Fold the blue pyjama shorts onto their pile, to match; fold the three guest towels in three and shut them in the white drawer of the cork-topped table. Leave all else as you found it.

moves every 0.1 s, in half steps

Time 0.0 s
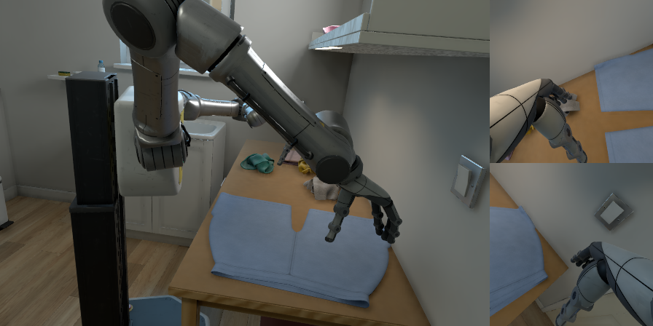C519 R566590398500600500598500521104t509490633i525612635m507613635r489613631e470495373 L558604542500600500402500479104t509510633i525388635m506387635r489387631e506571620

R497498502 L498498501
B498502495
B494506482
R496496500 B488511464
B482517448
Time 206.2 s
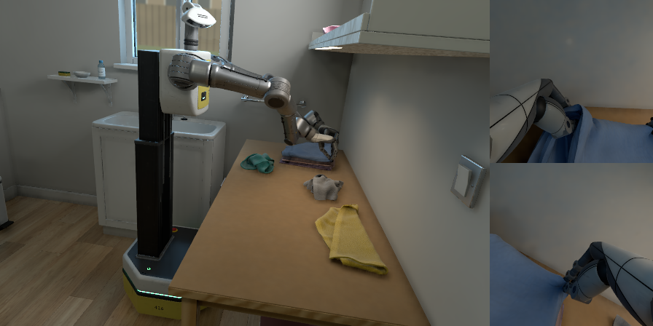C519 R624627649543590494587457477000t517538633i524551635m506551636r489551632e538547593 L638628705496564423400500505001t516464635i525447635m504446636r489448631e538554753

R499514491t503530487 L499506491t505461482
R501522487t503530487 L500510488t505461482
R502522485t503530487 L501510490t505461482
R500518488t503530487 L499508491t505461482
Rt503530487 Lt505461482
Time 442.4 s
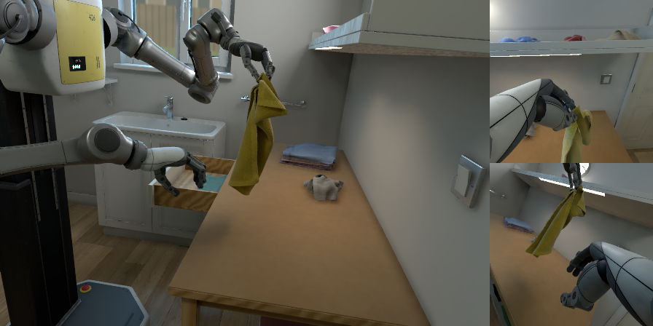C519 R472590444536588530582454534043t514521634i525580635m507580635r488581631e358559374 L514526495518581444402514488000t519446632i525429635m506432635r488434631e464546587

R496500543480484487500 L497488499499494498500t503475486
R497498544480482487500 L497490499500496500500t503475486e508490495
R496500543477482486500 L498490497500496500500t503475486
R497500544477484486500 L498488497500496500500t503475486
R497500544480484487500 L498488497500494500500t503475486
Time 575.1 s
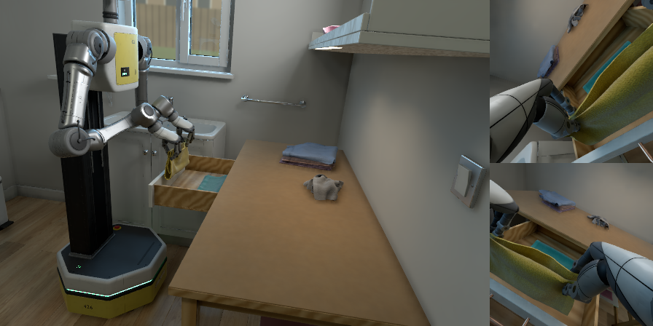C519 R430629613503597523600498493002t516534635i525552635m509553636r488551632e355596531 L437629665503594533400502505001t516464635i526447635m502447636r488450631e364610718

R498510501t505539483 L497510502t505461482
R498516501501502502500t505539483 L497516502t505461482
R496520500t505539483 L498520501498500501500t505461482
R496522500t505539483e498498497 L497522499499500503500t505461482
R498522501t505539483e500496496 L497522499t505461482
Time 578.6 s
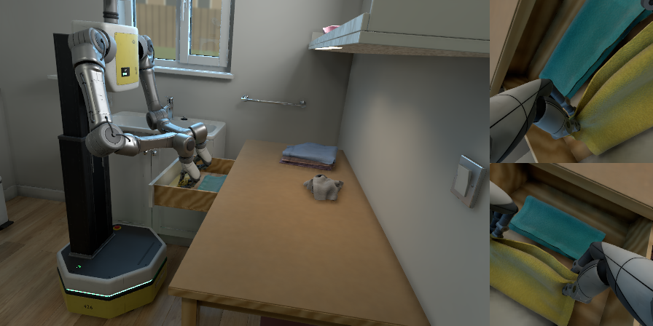C519 R444663611449580531583556495002t516534635i525551635m509553636r488551632e385593536 L451663662450577540417445503001t516464635i526447635m502447636r488450631e390609702

R503502501500500504500t505539483 Lt505461482
Rt505539483 Lt505461482
Rt505540483 L498498501t505461482
Rt505540483 Lt505461482
Rt505540483 Lt505461482
Rt505540483 Lt505461482
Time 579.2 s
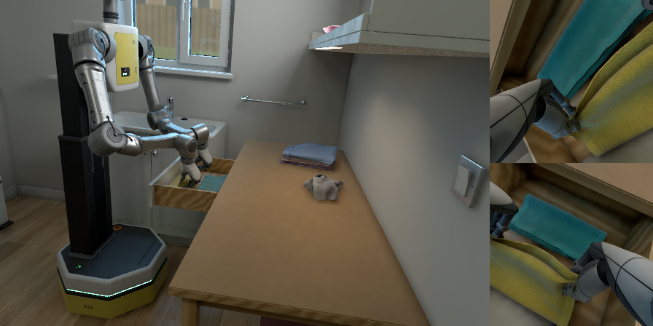C519 R444664611447579531582557495002t516534635i525551635m509553636r488551632e386593536 L451664662449576540418443503001t516464635i526447635m502447636r488450631e391609701

Rt505538484i495483491m497489494r500501500 Lt505463484m504511494r500498501
R500498500t503525491i497493497m498497497r500508500 L500498500t503476490i497505497m504503496r500496500
R503498501t500506497i500511501m498511499r500513501 L503498501t500496497i500490500m502487500r500485501
R504498500t499494499i501518501m498515500r500516500 L504498500t499508499i499487499m499486499r500481501
Rt499492499i500518500m498514499r500510499 L504498500t498510500i499483500m500487499r500487500
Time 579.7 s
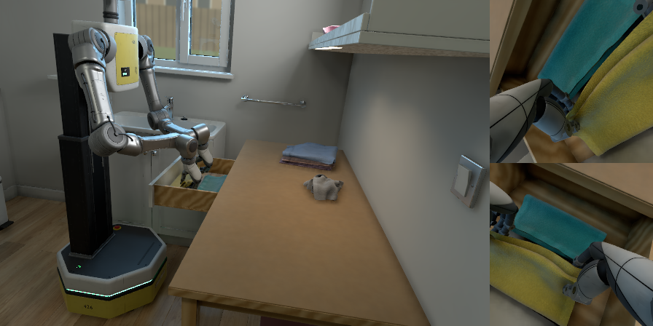C519 R445664611447579531582557495017t516533634i525566636m507566636r488566632e386593536 L452664662449576540418443503016t516466634i525435635m506433636r488433632e392609701

R503498501t498491500i500514498m498512499r500509499 L503498501t498511501i499485500m500490499r500491499
R503498501t499497500i500505499m499505500r500506500 L503498501t499504500i500494500m500496499
R503498501i500499500 L503498501t500500501i500501500m500499500
R503500501i500498501 L503498501t500499500m500501500
Rt500501500 Lt500499500
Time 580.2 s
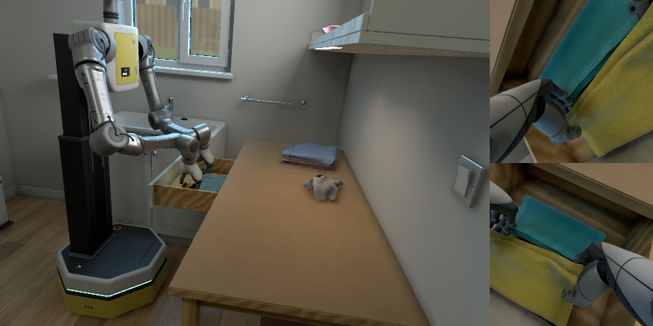C519 R446664611447579531582557495029t515528634i525573636m506573635r488573631e387592536 L453664662449576540418443503029t515472634i525427636m507427635r488427631e393608701

hold
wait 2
R498496501
R503494501497498499500 L503496501
R509492499e515492498 L509494499502500499500
R516488499498500497500e517490497 L516490499501500497500
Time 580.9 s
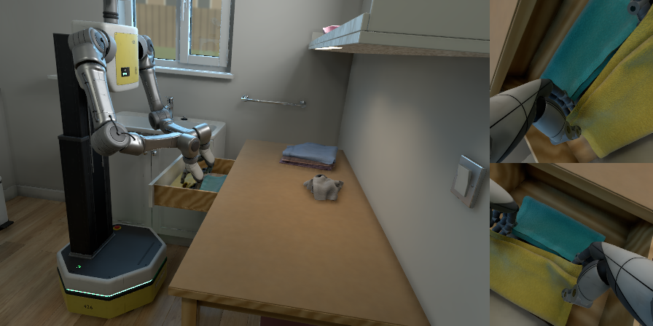C519 R447663611447579530582557495028t515529634i525573636m506573635r488573631e389592536 L454663662449576540418443503028t515472634i525427636m507427635r488427631e393608701

R520484497500500496500 L518486498
R518482498500500496500 L521482499500500496500
R518480498500500496500 L520480497500500496500
R521480499499500494500 L519480500500500493500
R521478499499500491500 L518480498499500491500
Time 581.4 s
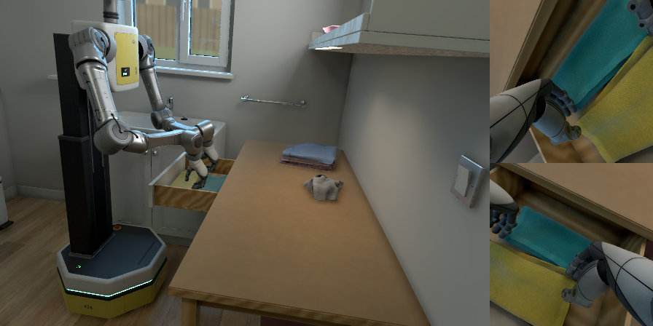C519 R453659610451582530585553494028t515529634i525573636m506573635r488573631e391590536 L460659661452578540415447503028t515472634i525427636m507427635r488427631e397607700

R519478500498500489500 L518478498498500489500
R516478499498500489500 L518476498498500489500
R512476500499500491500 L516476499499502491500
R509476499499500491500 L512476500499502491500
R504474500498500489500 L504474500498500489500
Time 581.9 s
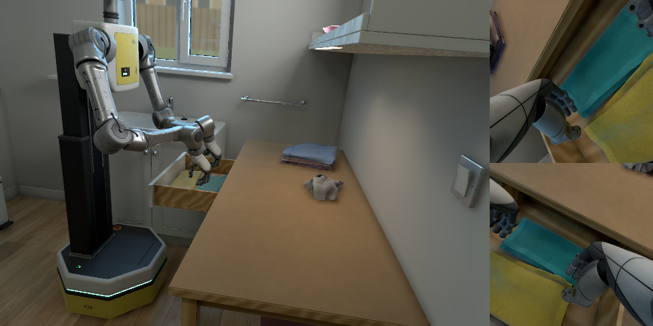C519 R457653610458586529589545494028t515529634i525573636m506573635r488573631e392589534 L464653661460583540411455504028t515472634i525427636m507427635r488427631e398607701

R501474502499500487500 L500474500499500487500
R499472503498500485500 L498474501498500485500
R500472500498500485500 L499474503498500485500
R500472500499500487500 L499474503499500487500
R498472501499500487500 L500472500499500487500
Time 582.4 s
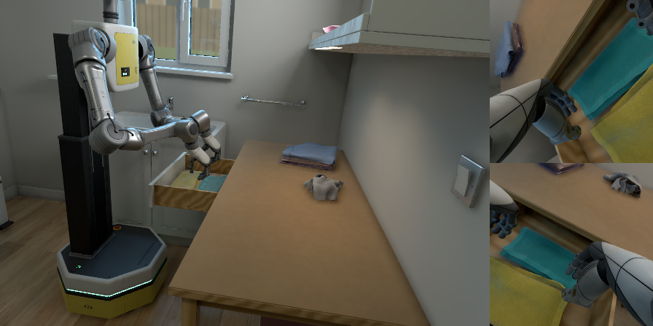C519 R458647610469591527594534493028t515529634i525573636m506573635r488573631e389589532 L465647661470588538406466505028t515472634i525427636m507427635r488427631e395608703

R498470504498500485500 L500470500498500485500
R497470502498500485500 L498470501498500485500e497500514
R498470501499500487500 L497468502499500487500
R498470501499500487500 L497470502499500487500
R498474501498500489500 L498474501498500489500
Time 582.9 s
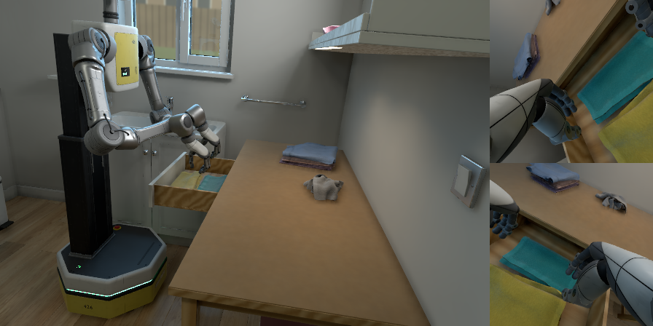C519 R458639610481595526597521493028t515529634i525573636m506573635r488573631e385590531 L465640661482591536402478505028t515472634i525427636m507427635r488427631e393608707

R497480502497500492500 L498482501497500492500
R497490502500498496500 L498488501
hold
R498500501500500500500 L498498501
R498498501
hold
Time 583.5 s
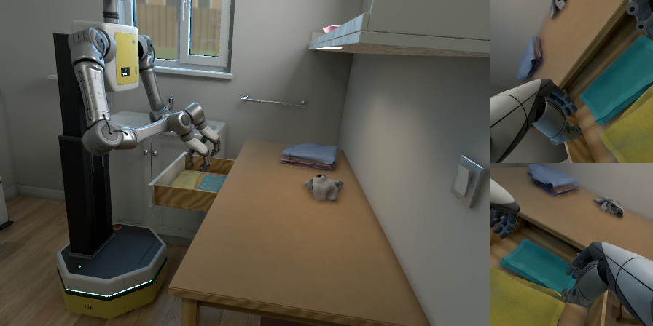C519 R458638610483595525598519493028t515529634i525573636m506573635r488573631e384590530 L465638661484592536402481505028t515472634i525427636m507427635r488427631e393608707

hold
R497494499499500498500 L492504503497500499500
R499488498498500497500e503494493 L487510506496500500500
R498482497499502494500e503494493 L479516511493500500500
R497476495496502490500 L475522513488500500500
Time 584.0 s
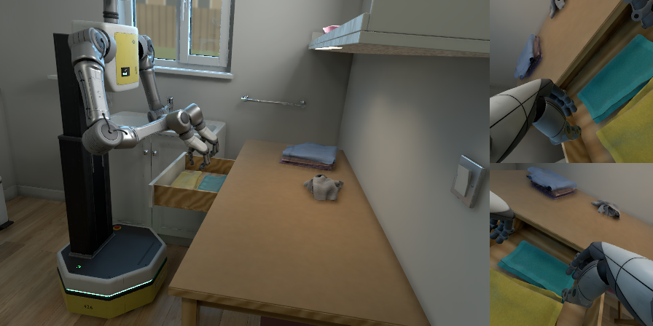C519 R458635609487596524598516492028t515529634i525573636m506573635r488573631e384589529 L463641662484593532402481506028t515472634i525427636m507427635r488427631e390609709

R495472496496504490500 L471526514486500500500
R495470496495504492500 L472526513486502500500
R496470493495502492500 L474526511486502500500
R496472493495502492500 L475528513486500500500
R497470492496502490500 L474528511487500501500
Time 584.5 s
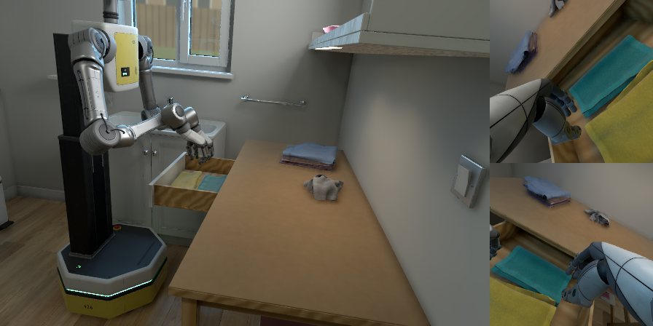C519 R458628607495598521599508489028t515529634i525573636m506573635r488573631e383589528 L456648664484597520402482509028t515472634i525427636m507427635r488427631e379610716

R496468493497502492500 L475528509488500500500
R495468492496502493500 L476528508487502499500
R495468492495504492500 L476530508487502499500e469496529
R496466490494504490500 L476530508488500500500
R496464493495502489500 L476530508
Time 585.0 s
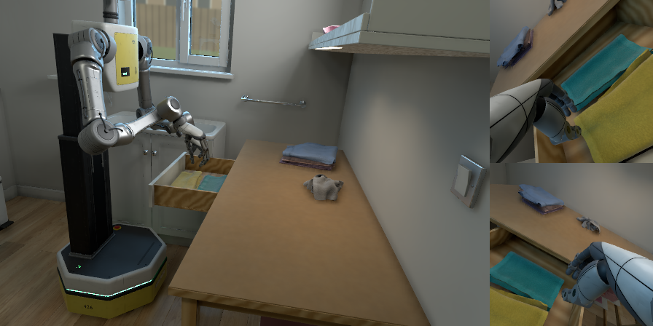C519 R457620604503599517599499486028t515529634i525573636m506573635r488573631e382588527 L450656665484598510402483512028t515472634i525427636m507427635r488427631e370609722

R495464492495502489500e505490490 L475530506496500500500
R494462490494502490500e505490490 L478530502
R495464489494502490500 L485532502
R496468490494500490500 L494532501
R496472490494500490500 L501534502
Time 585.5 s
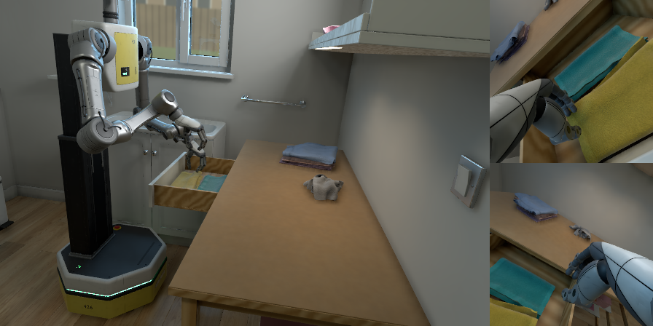C519 R457611601513599512598489485028t515529634i525573636m506573635r488573631e382587525 L447664666484598509402483512028t515472634i525427636m507427635r488427631e365609723

R495474492494502490500 L506534499
R496480493495502492500 L511528498
R495488496496502493500 L509520499
R496494498 L506510501
R497498499499500498500 L501504502
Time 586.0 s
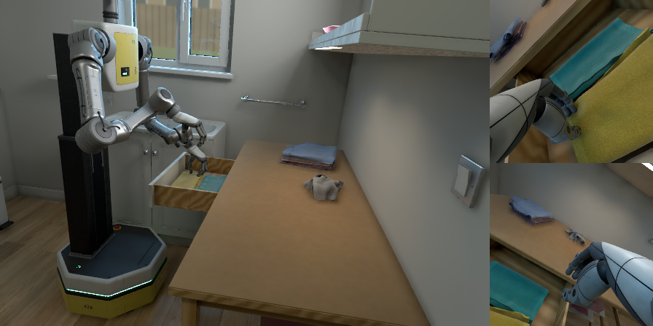C519 R457608600518598508597483484028t515529634i525573636m506573635r488573631e381587525 L449670666484598509402483512027t515472634i524429635m506429635r488427631e366609722

Li501498500m500498501
Li501497500
hold
Lm500497501
L498498501i500497501
L498490501
L500478500
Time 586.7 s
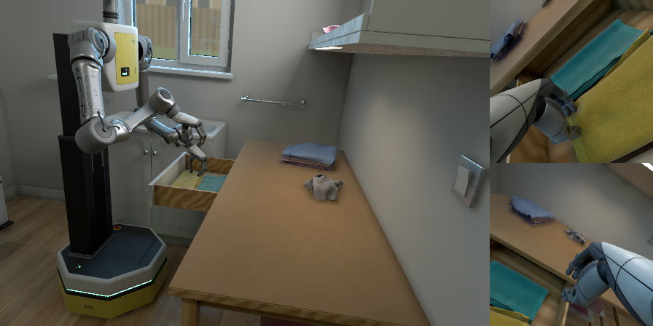C519 R457608599519598508597483485028t515529634i525573636m506573635r488573631e381587525 L449668666484598509402483512029t515472634i525427635m506427635r488427631e367609722

L503462501m500498501
L504450500e515500505
L507444500i500501500m500501500
L507444500499500498500
L509446499497500495500
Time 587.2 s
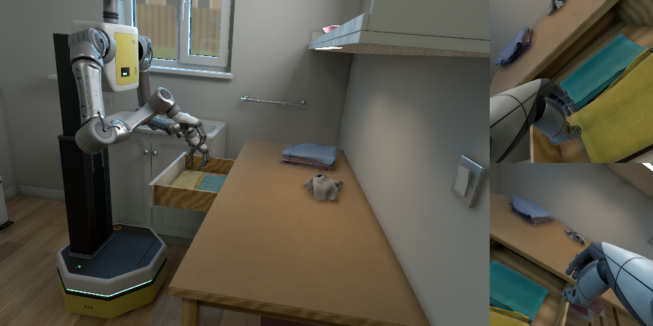C519 R457608600518598508597483485028t515529634i525573636m506573635r488573631e381587525 L451656665485598509402484512029t515472634i525427636m506426636r488427631e369609723

L512448500497500492500i500501500
L516448499497500492500
L517448501496500493500
L521448499495500492500
L521448499495502492500
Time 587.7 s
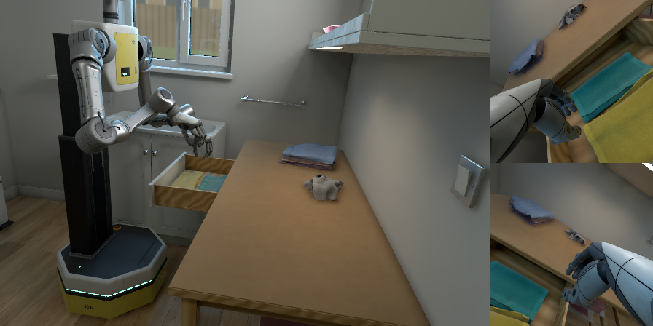C519 R457608600518598508597483485028t515529634i525573636m506573635r488573631e381587525 L456643665492600505401491513028t515472634i525427636m506427636r488427631e371609723

L522450498496502493500e527498505
L525450498496500493500e530496503
L529450498496500493500
R498498501 L529454501496500493500
L525462498497500492500
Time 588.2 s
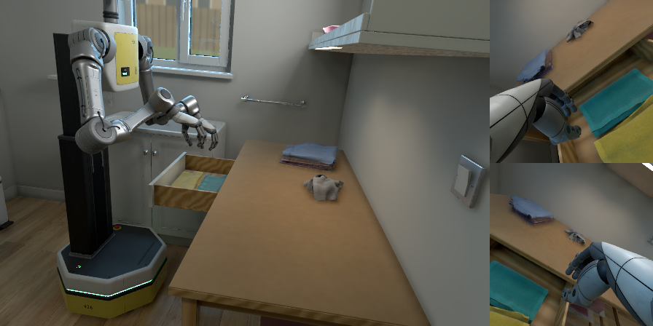C519 R457608600518598508597483485028t515529634i525573636m506573635r488573631e381586525 L464631664498600501401498514028t515472634i525427636m506427636r488427631e378608723

L519472500499500494500
L509484499
hold
L498498501
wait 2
B500498500
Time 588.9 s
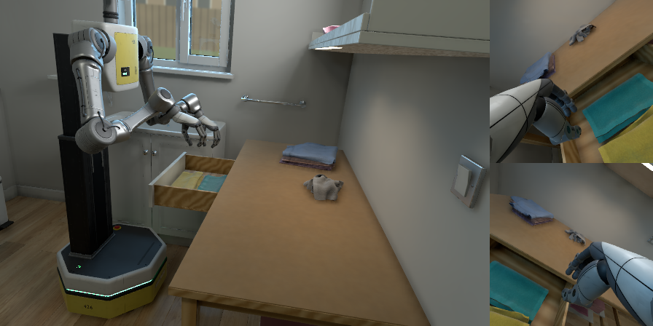C519 R457608600518598508597483485028t515529634i525573636m506573635r488573631e381587525 L466628664500600501401500514028t515472634i525427636m506427636r488427631e380608723

B501492500
B502482500
B503472500
L497498492500500500500 B504463500
B506455500
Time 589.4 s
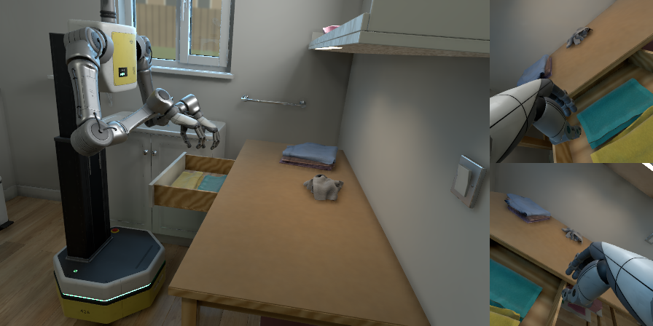C519 R456608590518598508597483485028t515529634i525573636m506573635r488573631e381586514 L465628654500600500401500514028t515472634i525427636m506427636r488427631e380608712

B507447500
B507441500
B507435500
B508431500
B508428500
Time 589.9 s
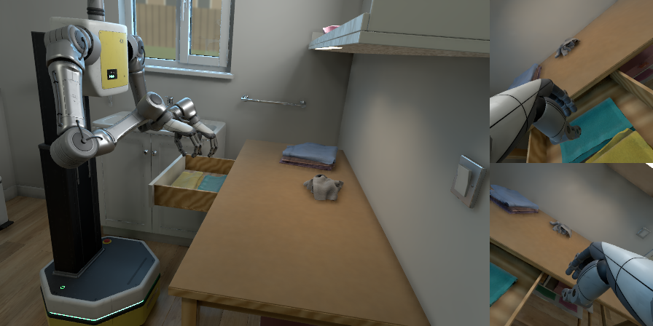C519 R456608559519598508597483485028t515529634i525573636m506573635r488573631e381587483 L465628623500600500401500514028t515472634i525427636m506427636r488427631e379608682

B508427500
B508426500
B509428499
B508430499
B508434500
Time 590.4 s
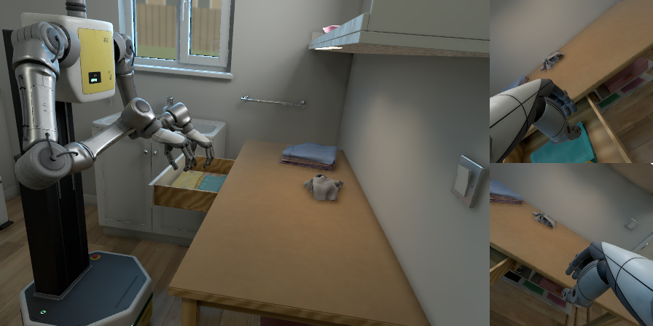C519 R455608521519598508597483485028t515529634i525573636m506573635r488573631e380586446 L464628585500600500401500514028t515471634i525427636m506427636r488427631e378608644

B507439500
B507446500
B505453500
B504461500
B503470500
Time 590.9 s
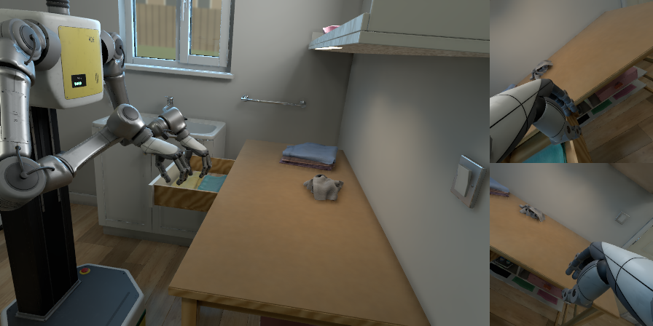C519 R454608494518598508597483485028t515529634i525573636m506573635r488573631e379587419 L464628558500600501401500514028t515472634i525427636m506427636r488427631e378608618

B503479500
B502489500
B504496500
B512497500
B524494500
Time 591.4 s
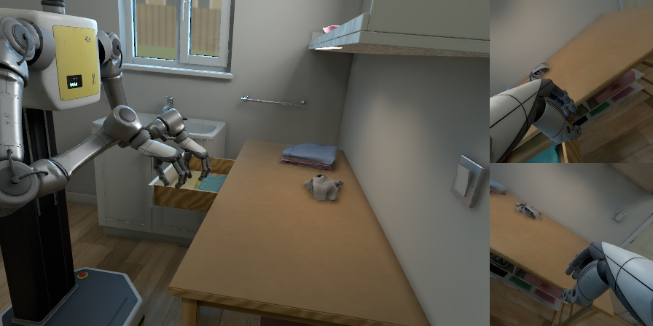C519 R455607488519598508597483485028t515529634i525573636m506573635r488573631e381587413 L465628553500600500401500514028t515472634i525427636m506427636r488427631e379608611

B537490500
L506502494 B546486500
B554484501
B558483501
B558484500
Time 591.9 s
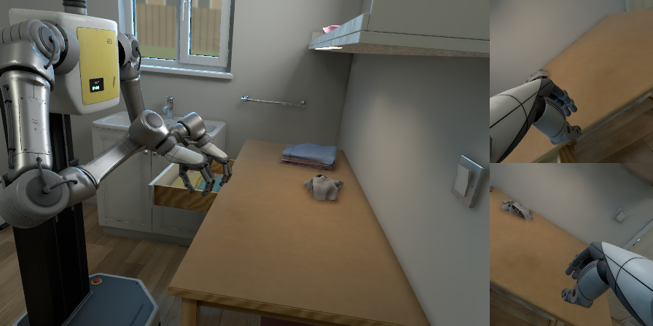C519 R479608478518598508597483485028t515529634i525573636m506573635r488573631e404586403 L488628542500600500401500514028t515472634i525427636m506427636r488427631e402608601

B556484500
B551486500
B543487501
B533490500
B521494500
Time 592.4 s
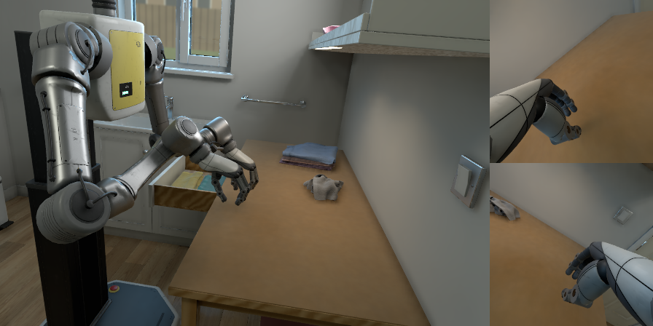C519 R502608468518598508597483485028t515529634i525573636m506573635r488573631e426587393 L511628532499600500401499514028t515471634i525427636m506427636r488427631e425608591

hold
hold
hold
hold
hold
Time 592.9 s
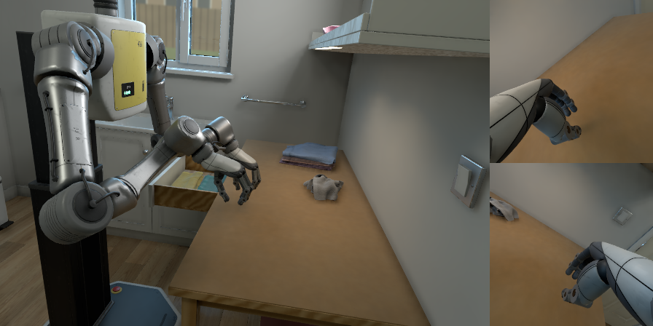C519 R503608467519598508597483485028t515529634i525573636m506573635r488573631e428587392 L512628532500600500401500514028t515472634i525427636m506427636r488427631e427608590

hold
hold
hold
hold
hold
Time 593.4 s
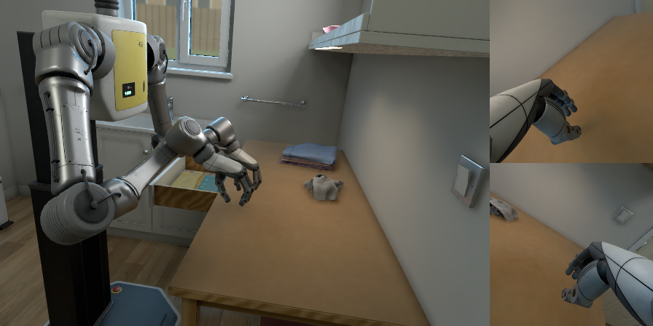C519 R504608467519598508597483485028t515529634i525573636m506573635r488573631e428587392 L513628532500600500401500514028t515472634i525427636m506427636r488427631e427608590

L501498502
L508494505502506496500t500502500i500498500m500498500r500498500
L515486509505512492500
L527480516509520487500
L537478522511526484500
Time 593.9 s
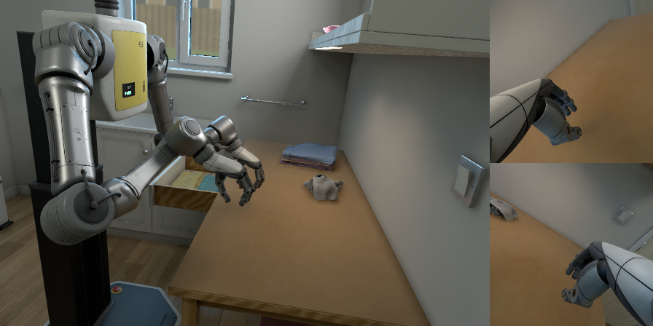C519 R504608467519598508597483485028t515529634i525573636m506573635r488573631e428587392 L516626533505600504402504521032t515473634i525426636m507425636r488425631e430607594

L543480523512528481500
L543482523512528481500
L543484523512530481500
L544486522513530480500
L544490522512528481500
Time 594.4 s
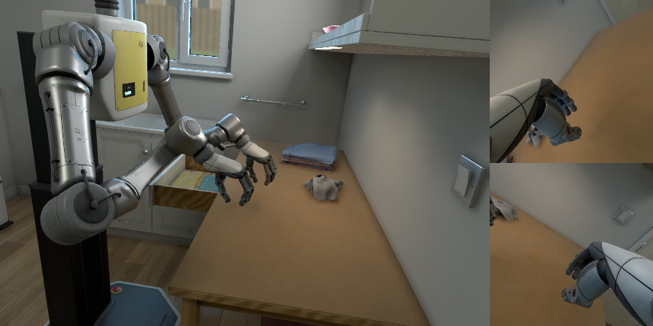C519 R504608467519598508597483485028t515529634i525573636m506573635r488573631e428587392 L528622539523597511413515547032t515473634i525425636m507425636r488425631e438600607

L544492522512528481500
L544494522512530481500
L544496522512530481500
L547498522510528482500
L547502522510526482500
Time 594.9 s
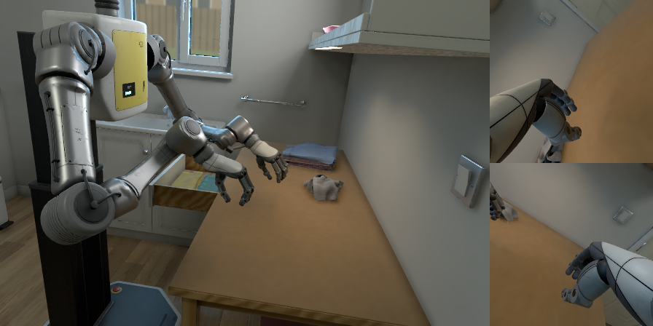C519 R504608467519598508597483485028t515529634i525573636m506573635r488573631e428587392 L541620545541590513431522569032t515473634i525425636m507425636r488425631e445592619

L546506521510524482500
L547508518511524484500
L547512518509524485500
L550514520509524485500
L550520520509522485500
